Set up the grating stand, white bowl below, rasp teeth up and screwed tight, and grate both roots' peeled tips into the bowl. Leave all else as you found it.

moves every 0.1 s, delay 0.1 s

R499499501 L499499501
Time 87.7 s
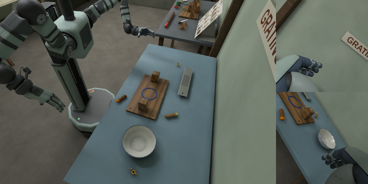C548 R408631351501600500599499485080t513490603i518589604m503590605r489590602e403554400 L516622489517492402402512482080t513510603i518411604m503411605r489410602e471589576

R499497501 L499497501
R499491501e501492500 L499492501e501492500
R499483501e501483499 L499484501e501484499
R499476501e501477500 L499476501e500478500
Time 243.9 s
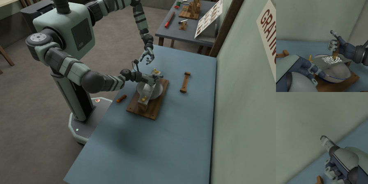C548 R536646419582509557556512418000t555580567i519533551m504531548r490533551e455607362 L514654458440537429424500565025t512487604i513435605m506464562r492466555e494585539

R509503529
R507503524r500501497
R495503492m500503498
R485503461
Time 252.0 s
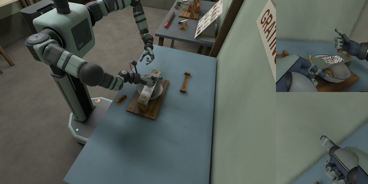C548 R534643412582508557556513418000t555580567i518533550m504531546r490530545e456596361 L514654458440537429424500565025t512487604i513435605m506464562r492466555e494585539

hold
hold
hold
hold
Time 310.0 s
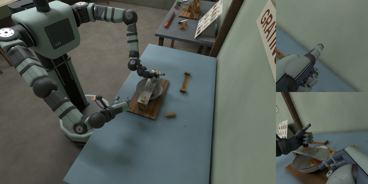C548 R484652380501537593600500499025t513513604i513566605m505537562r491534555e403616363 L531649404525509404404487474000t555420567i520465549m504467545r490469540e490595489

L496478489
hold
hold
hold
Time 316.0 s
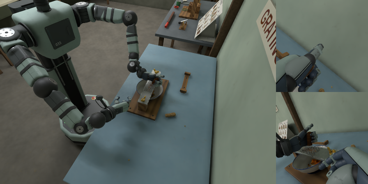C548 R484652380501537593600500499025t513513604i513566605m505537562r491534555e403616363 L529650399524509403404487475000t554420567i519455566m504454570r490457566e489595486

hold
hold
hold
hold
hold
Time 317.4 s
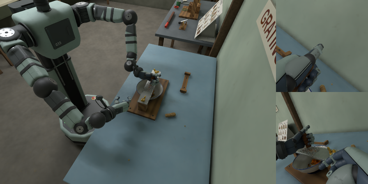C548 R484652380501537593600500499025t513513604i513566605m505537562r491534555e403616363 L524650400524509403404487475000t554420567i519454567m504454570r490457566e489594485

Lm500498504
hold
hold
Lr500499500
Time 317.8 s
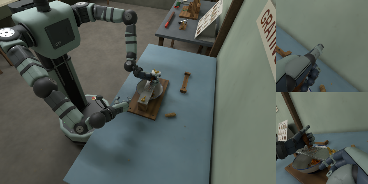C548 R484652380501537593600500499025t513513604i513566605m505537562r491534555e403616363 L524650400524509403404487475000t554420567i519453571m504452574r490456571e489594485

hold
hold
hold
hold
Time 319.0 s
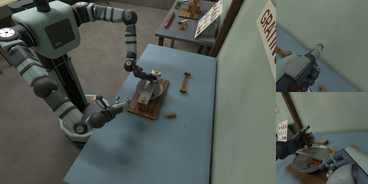C548 R484652380501537593600500499025t513513604i513566605m505537562r491534555e403616363 L524650400524509403404487475000t554420567i519453571m504452574r490455570e489594485

L501498498
L503497496
L505498494
L504498495
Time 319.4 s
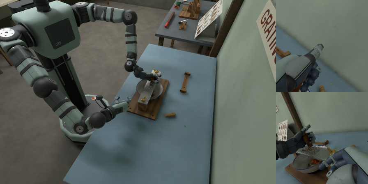C548 R484652380501537593600500499025t513513604i513566605m505537562r491534555e403616363 L525649399524509403404487475000t554420567i519453571m504452574r490455570e489594485

L502497497
L500496500
L499495500i500499500
L498494500
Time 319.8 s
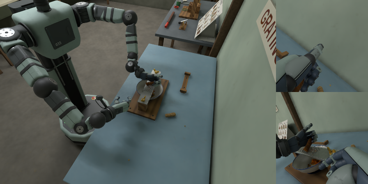C548 R484652380501537593600500499025t513513604i513566605m505537562r491534555e403616363 L527649398524509403404487475000t554420567i519453571m504452574r490455570e489594485

L499495501
L499495501
hold
hold
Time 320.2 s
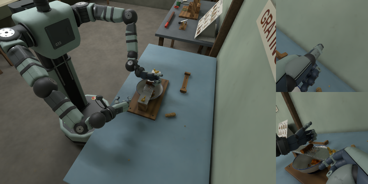C548 R484652380501537593600500499025t513513604i513566605m505537562r491534555e403616363 L527647397524509403404487475000t554420567i519452571m504452574r490455570e489593486

hold
hold
hold
hold
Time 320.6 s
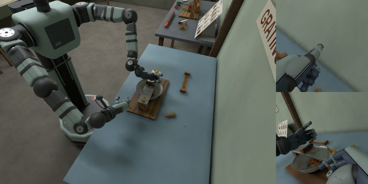C548 R484652380501537593600500499025t513513604i513566605m505537562r491534555e403616363 L526647397524509403404487475000t554420567i519452571m504452574r490455570e489593486

hold
hold
R499498503t500499500i500501500 L499486501
R501497506t500495500i500504500 L499474502i500499503m500498503r500498503
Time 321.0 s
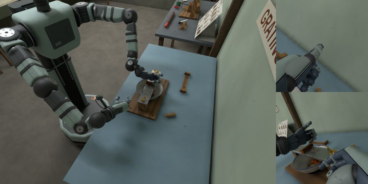C548 R484652380501537593600500499025t513513604i513566605m505537562r491534555e403616363 L527647397524509403404487475000t554420567i519452571m504452574r490455570e489593486

R506493511497501501500t500492500i500508500 L499474504501501498500i500494507m500493510r500494509
R510490514494502501500t500489500i500510500 L499484506502501497500i500491513m500488514r500488514
R513488513492504501500t500488500i500511500 L500488506502501496500i500483514m500483513r499484513
R513490512491505501500t500488500i500511500 L500489507502501496500m500487508r499488508
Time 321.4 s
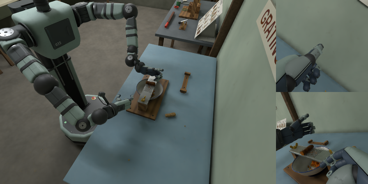C548 R487650383502541591600501498035t513507605i513573605m505537562r491534555e406610364 L526638399523510403404490476000t554420567i519448578m504446583r490450578e489586490

R521488518487507502500t500489499i500511499 L501489513506502490500i501489504m500488505r499490505
R532486528482509503500 L502488521511504483500
R540486535478511504500 L502488528513505478500r500496502
R543490537476511504500t500498500 L503489532514506477500e498486500
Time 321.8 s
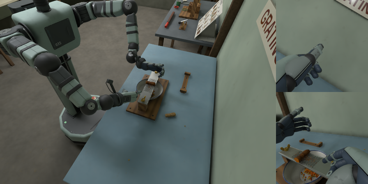C548 R498646390509557582599502488055t513493604i512586604m505537562r491534555e416586372 L527634404522516404402506479000t554420567i520433588m504431593r489436588e489580491

R544491537476511503500e518476555 L503489531514506477500
R544492537477511503500e513489549 L503489530514505477500
R530494527484508503500e509499533 L502489529514505477500e500499512
R512497512493504501500e504504514 L502488529514505477500e502502524
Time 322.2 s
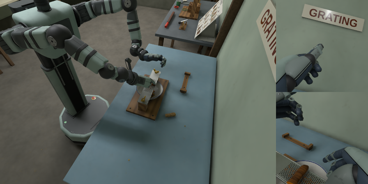C548 R517644404516581556596501471058t513491604i512587604m505537562r491534555e424574395 L529630417522528406409541491000t554420567i520433588m504429593r489434589e488576492

L502488529516506480500e499493533
L501488528520506485500e493478529
L501488528523506490500e486462519
L502488528525506493500
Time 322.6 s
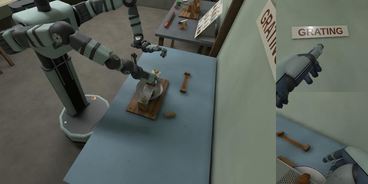C548 R521643407517585550595500468058t513491604i512587604m505537562r491534555e424574398 L531626430524543413425565511000t554420567i520433588m504429593r489434589e487571503

L503488528526505495500
L503488528526505495500
L503488528526505495500
L503488528527505494500
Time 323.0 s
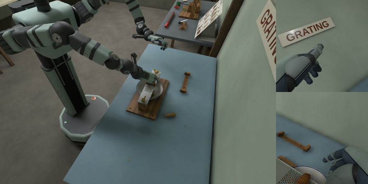C548 R520643407517585550595500468058t513491604i512587604m505537562r491534555e424574398 L533622442523570432433562541000t554420567i520433588m504429593r489434589e478551506

L502488527526505494500e476471477
L502489527526505494500e478476473
L501492519519503496500
L500496508
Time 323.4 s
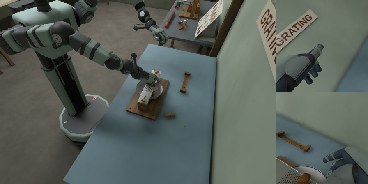C548 R520643407517585550595500468058t513491604i512587604m505537562r491534555e424574398 L535618455526588461442547566000t554420567i520433588m504429593r489434589e467538499

hold
hold
hold
hold
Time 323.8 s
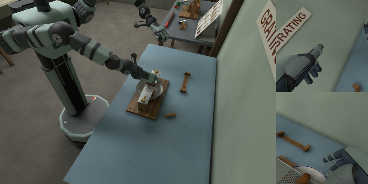C548 R521643407517585550595500468058t513491604i512587604m505537562r491534555e424574398 L535618457527590467443543570000t554420567i520433588m504429593r489434589e465537497

R497498499 L497498499
R496498499 L497498498
hold
hold
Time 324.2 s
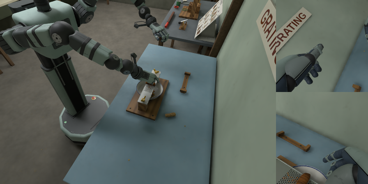C548 R520643407517585550595500468058t513491604i512587604m505537562r491534555e424573398 L535617457527590467443543570000t554420567i520433588m504429593r489434589e465536497

hold
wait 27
R501513505t500501501i500499501
R503526509500499500500e505528494
R503527511e505529493
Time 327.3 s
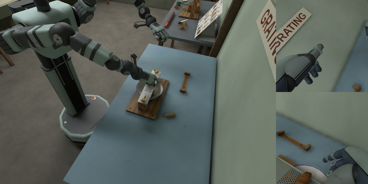C548 R521647408517585550595500468057t513492604i512587604m505537562r491534555e425575398 L535617457527590467443543570000t554420567i520433588m504429593r489434589e465536497

R502518507500499500500e502522495
R500514507e501518497
R499513507e501517499 L497499500
R499507504e501512500
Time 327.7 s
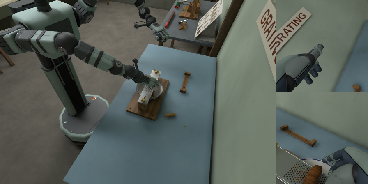C548 R522655412516585551595500469056t513493604i512586605m505537562r491534555e426584396 L535617457527590467443543570000t554420567i520433588m504429593r489434589e465537497

hold
hold
hold
R500499500500503500500t500502501i500498501
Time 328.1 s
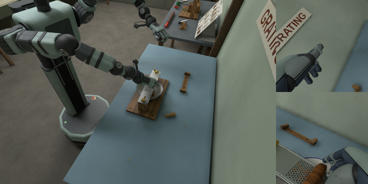C548 R522656412516585551595500469056t513492604i512586605m505537562r491534555e426586396 L535617457527590467443543570000t554420567i520433588m504429593r489434589e465536497

R501499501500506500500t500507502i500493502m500500499r500500499
R500499501t500502500i500498500m499500500r500500501
Rt500504500i500497500m499500500
Rt500499500i500502500r500500501
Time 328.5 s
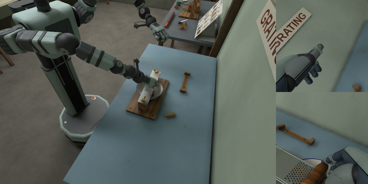C548 R523657413519585550593500464051t513495605i513581606m505537562r491534555e426585397 L535617457527590467443543570000t554420567i520433588m504429593r489434589e465536497

Rt500507502i500497501m501500499r500500499
Rt500513503i500492502m501500497r500500497
Rt500513502i500488502
Rt500510501m500500497r500500497
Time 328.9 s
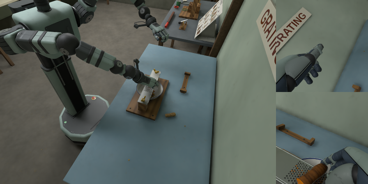C548 R523657413519585550593500464041t513503607i513576607m505537560r491534554e426585397 L535617457527590467443543570000t554420567i520433588m504429593r489434589e465536497

R498498500i500495500m500500497
R498495500r500500498
R498491500m500500497r500500498e499498496
R498487500r500500498e498495494
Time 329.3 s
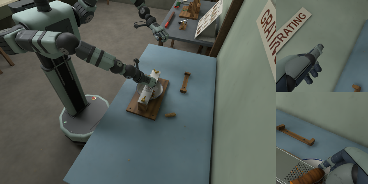C548 R523656413519585550593500464028t513510607i513566608m505537557r492534551e426585397 L535617457527590467443543570000t554420567i520433588m504429593r489434589e465536497

R498484500t500486497i499499499m500500506r500500504e497493494
R499482500t500489497i501477497r500500505e497493495
R499486500e497495497
R498492500t500500499e500499499
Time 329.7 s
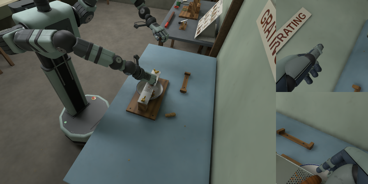C548 R523649413519585550593500464031t513501605i513552607m505536562r492534554e425581395 L535617457527590467443543570000t554420567i520433588m504429593r489434589e465537497

Rt500504500e500502500
Rt500506500
Rt500506500
Rt500506500
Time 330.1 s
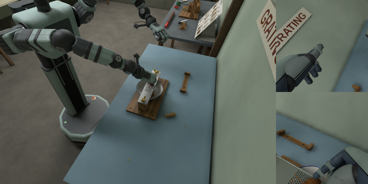C548 R523649413519585550593500464022t513504605i514542605m505537563r491534555e425580394 L535617457527590467443543570000t554420567i520433588m504429593r489434589e465537497

Rt500507500
Rt500507500
Rt500508500
Rt500508500
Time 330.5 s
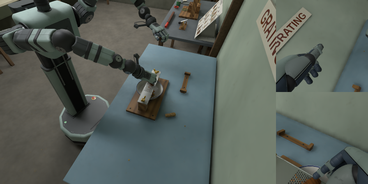C548 R523648413519585550593500464015t513512605i514542605m505537563r491534555e425580394 L535617457527590467443543570000t554420567i520433588m504429593r489434589e465536497

Rt500507500
Rt500507500
Rt500507500
Rt500507500
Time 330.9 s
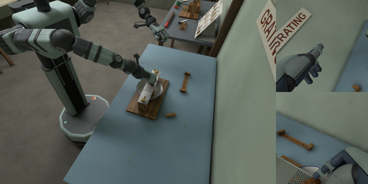C548 R523649413519585550593500464007t513520605i514542605m505537563r491534555e425580394 L535617457527590467443543570000t554420567i520433588m504429593r489434589e465536497

Rt500507500
Rt500506500 Li499500501
Rt500506500 Lt507510507i498497508m500505499r500502500
Rt499506500 Lt509535523i497489515m499515495r500510496
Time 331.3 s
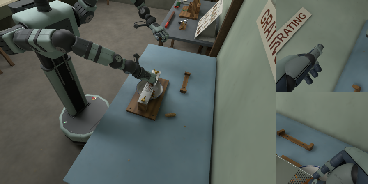C548 R523649413519585550593500464000t513528605i514542605m505537563r491534555e425580394 L535617457527590467443543570000t554420567i519432588m504429593r489434589e465536497

Rt499506500 Lt493561535i495482515m500529480r501525487
Rt500506500 Lt459577531i495484508m501528472r502528472
Rt500503499i500498499 Lt452561517r501521474
Rt501508497i501492497m500500499r500500499 Lt465536503i498498499m501507488
